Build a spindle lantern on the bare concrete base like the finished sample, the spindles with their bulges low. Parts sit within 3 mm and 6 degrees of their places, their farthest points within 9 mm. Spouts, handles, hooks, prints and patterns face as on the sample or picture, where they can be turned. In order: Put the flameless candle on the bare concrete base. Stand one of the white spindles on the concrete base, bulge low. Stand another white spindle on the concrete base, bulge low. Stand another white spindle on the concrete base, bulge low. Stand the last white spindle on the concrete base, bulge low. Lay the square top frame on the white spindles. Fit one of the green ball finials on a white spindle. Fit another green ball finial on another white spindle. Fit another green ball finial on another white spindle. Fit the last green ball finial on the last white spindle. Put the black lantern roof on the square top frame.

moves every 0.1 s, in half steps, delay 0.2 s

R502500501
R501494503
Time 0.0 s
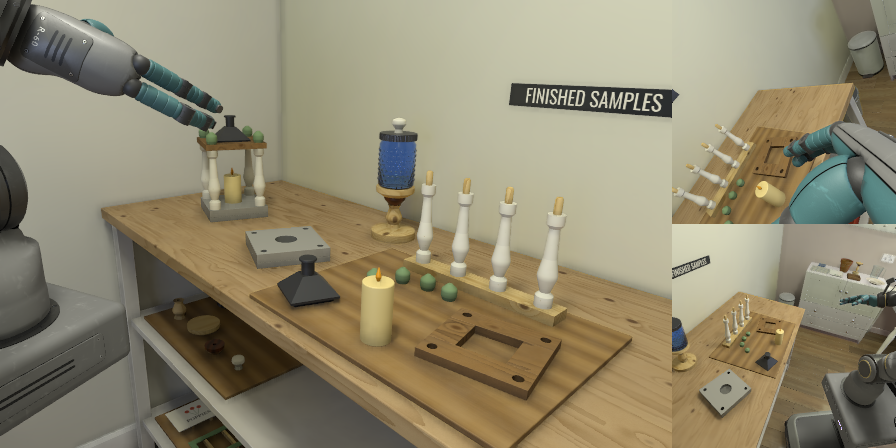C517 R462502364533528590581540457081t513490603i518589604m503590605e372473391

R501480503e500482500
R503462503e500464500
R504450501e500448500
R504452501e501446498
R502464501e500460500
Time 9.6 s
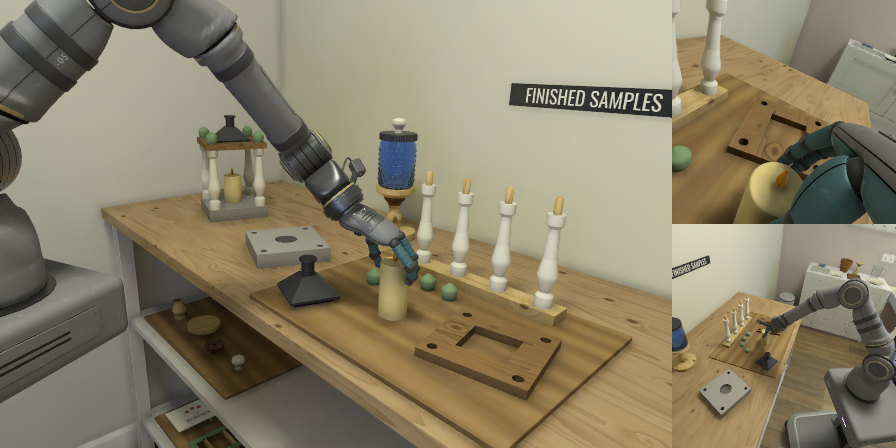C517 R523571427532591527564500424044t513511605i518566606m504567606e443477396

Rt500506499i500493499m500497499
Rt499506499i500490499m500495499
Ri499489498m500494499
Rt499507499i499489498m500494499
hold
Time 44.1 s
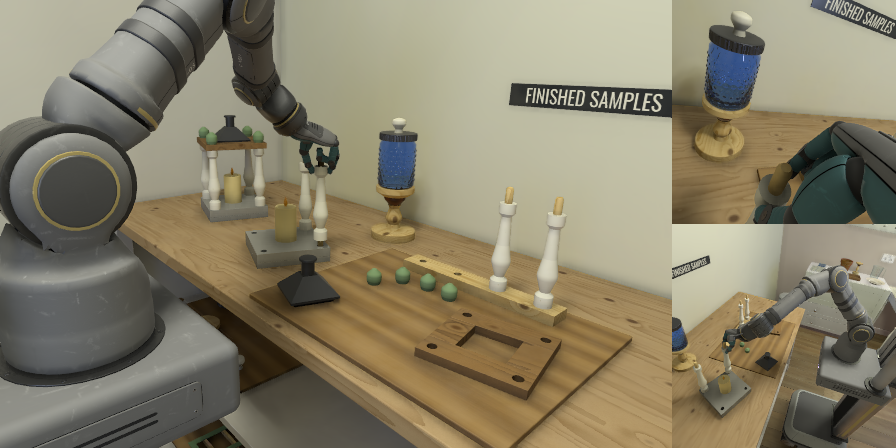C517 R494546490502590543600498501012t513522604i512556605m506538552e469477394

hold
R502498501t500508499i501492498
R502496501t500503500i500497500
R502494501t500499500i500501500
R501490498i500501500
R501482498t500498500i500502500
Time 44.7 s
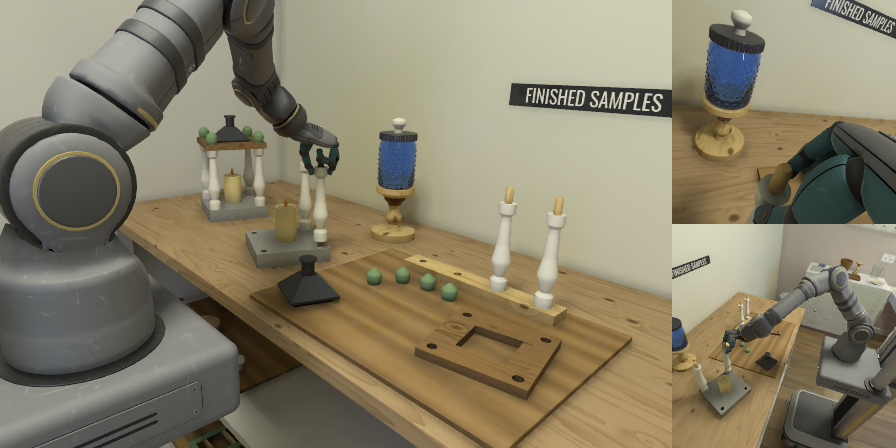C517 R494546490501590543600498501013t513522604i512556605m506538552e469477394

R501472498
R503472499501500503500
R503476497500502504500i500501500m500500501
R503484497i500502500m500499505
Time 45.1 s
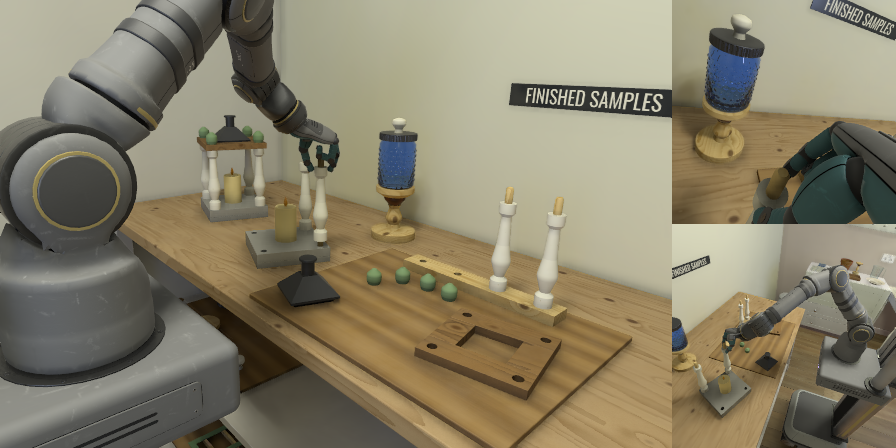C517 R493543490501590543600498501016t513520604i512558605m506538552e468476393

Rt500499500m500498506
Rm500499506
Rm499500505
Rm499500504
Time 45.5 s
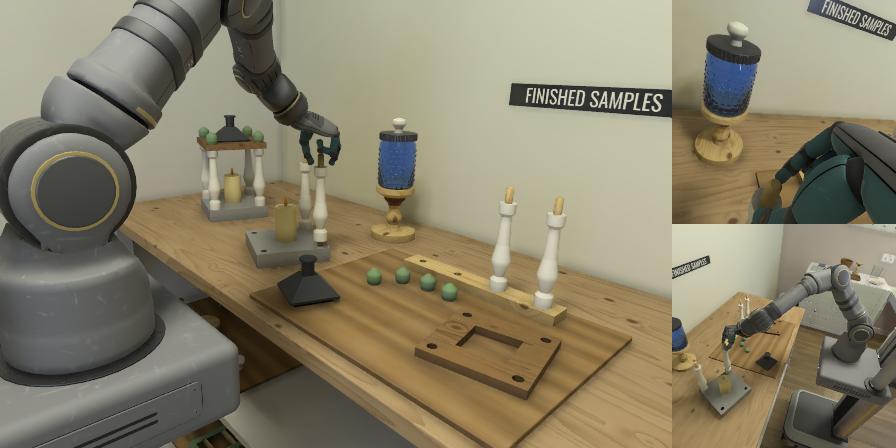C517 R494541490500590543600500500016t513519604i512560606m506536557e468475392

Rm500500502
Rt500503500i500496500m500500502
R502502501500498500500t500505500i500494500
R504504501i500494500
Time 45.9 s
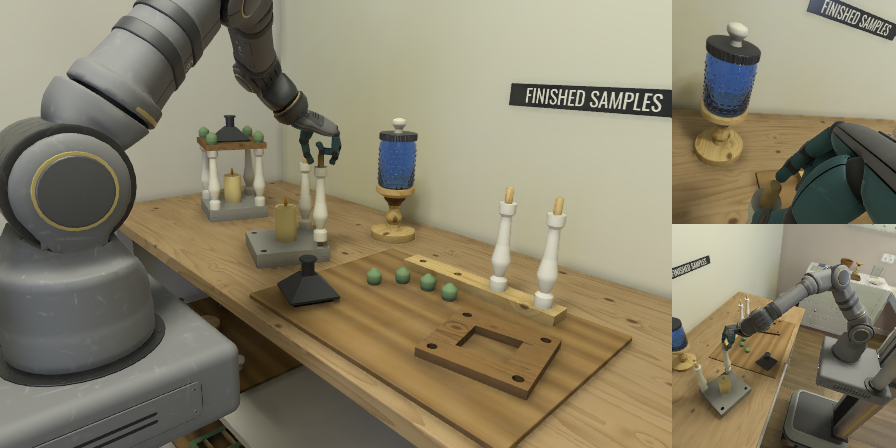C517 R494541490500590543600500500017t513519604i512560606m505536561e468475392

Rt500504500i500493500
R502504501t500504500i501494500
Rt500504500
R501504498t500502500
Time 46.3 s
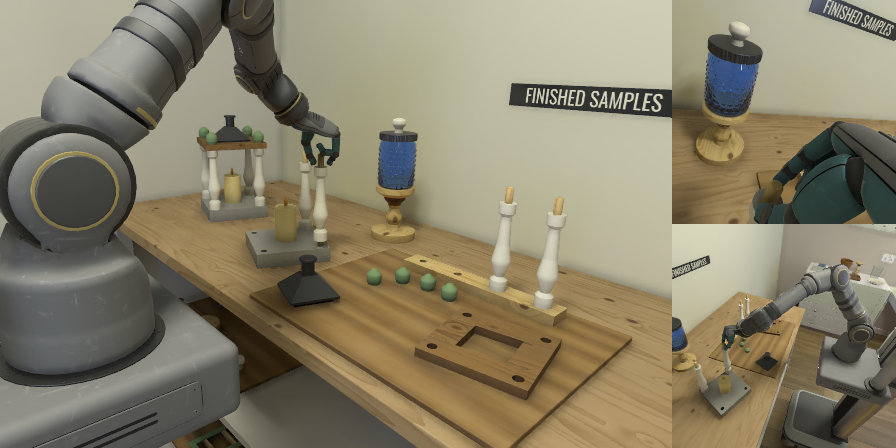C517 R494541490500590543600500501007t513524604i513552606m505536562e469475393

R501508498t500502499i500496499m500500499
R503514499t500502500i500500499m500501500
R503522499
R503532499t500501500i500499500
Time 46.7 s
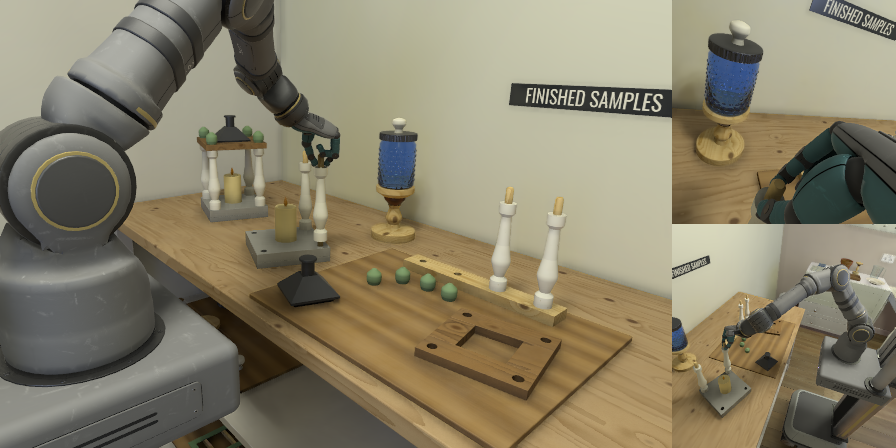C517 R494542490500590543600500501004t513526604i513549605m505536562e469476393

R501538498t500502499i500498500m500500499
R501540498m500499498
R500534500
R500526500m500500498
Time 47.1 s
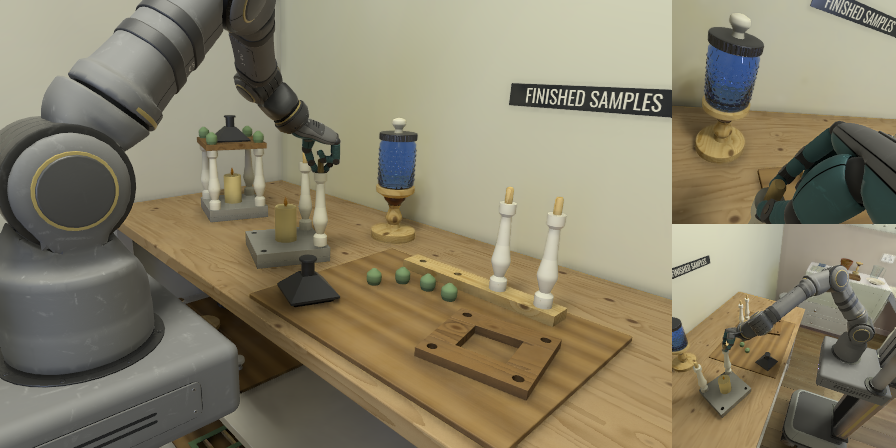C517 R494545490500590544600499501005t513525605i514547605m505537562e469477394

R500514500
R500504500
R500498500
R500494500
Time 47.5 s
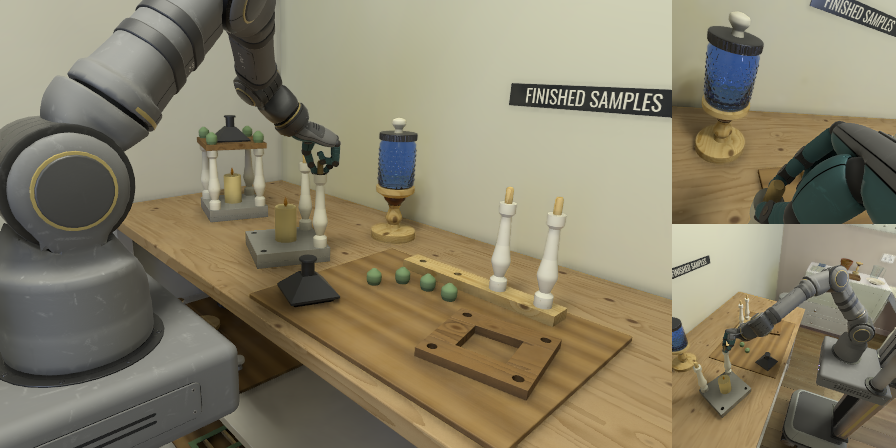C517 R494545490501590544600499501005t513525605i514547604m505537560e469477394

R500494500m500500499
Rt500502500i500499500
Ri500498500
hold
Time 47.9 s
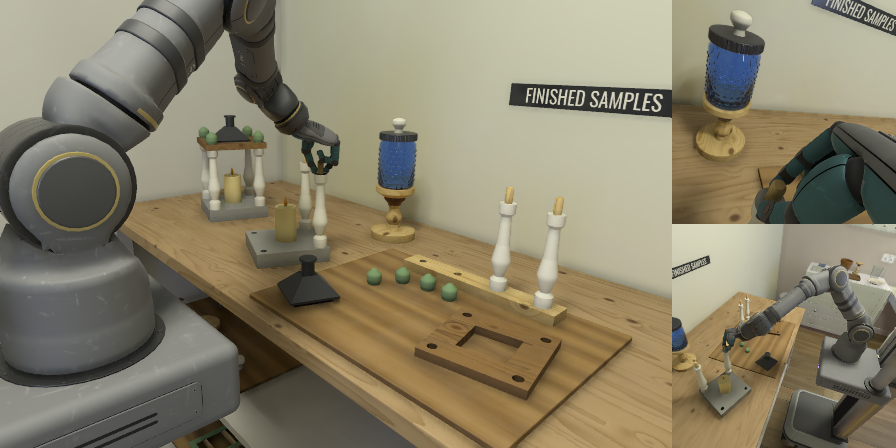C517 R494545490500590543600500501004t513526604i513548605m505537559e469476394

Rt500502499i500497499
Rt500503499
Rt500502500
R501494498t500501500i500499500
R501488498t500499500i500501500e507500494
R502476494t500498500i500502500
R506464489500502500500t500497500i500503500
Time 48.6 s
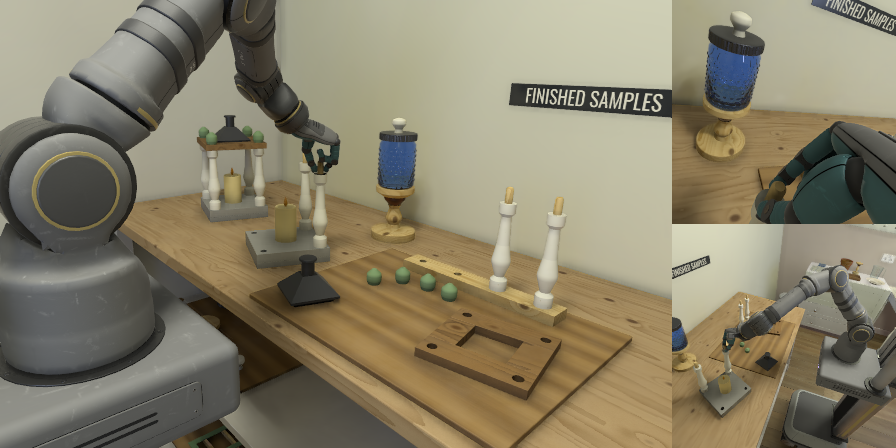C517 R494544490500590543600500501004t512526605i513548605m505537559e469476393

R517450472500508500500t500497500i499503500
R532446454497514501500t500495500i499508500m500500501
R555452431497524501500t500490500i499513500m500500502
R577464411496532500500t501490500i500514500
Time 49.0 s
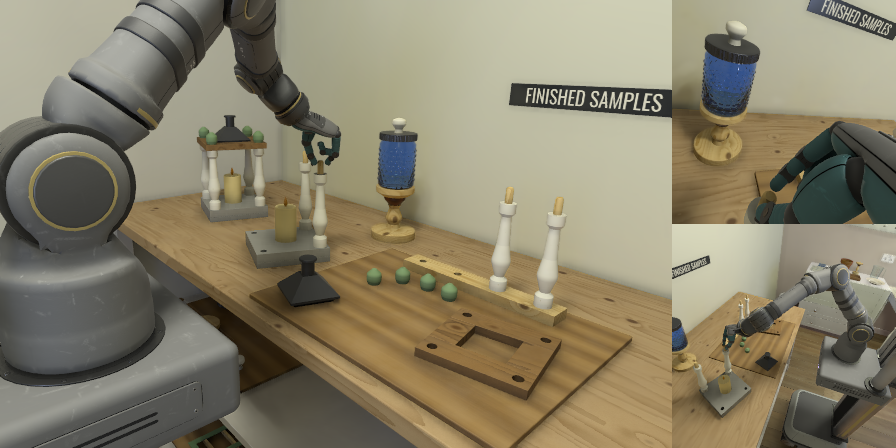C517 R495539488501590543600500499009t512523605i513551605m505537559e469474390

R594478400496538500500t501493500m500500502
R603488395495540502500
R608496393495540502500t500499500
R610500393496540500500m500500501
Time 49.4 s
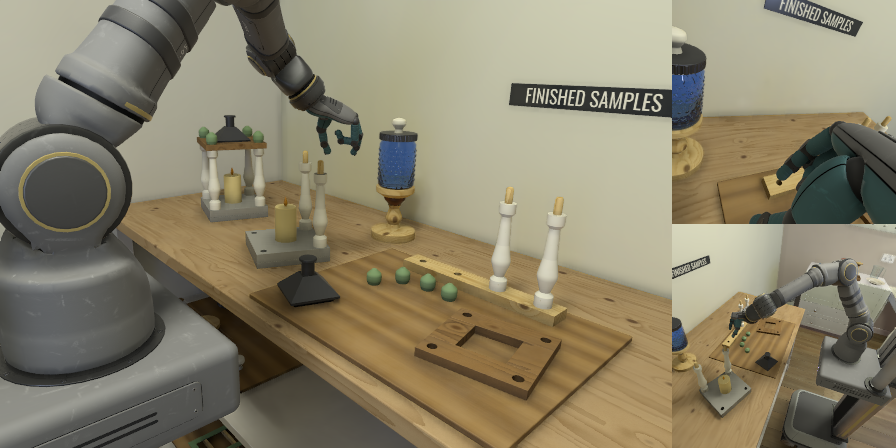C517 R507534475507591541598500483025t513514605i513565605m505537561e468469383

R613504396496538500500
R615504402498536499500
R619508407500532500500
R624510411501530498500
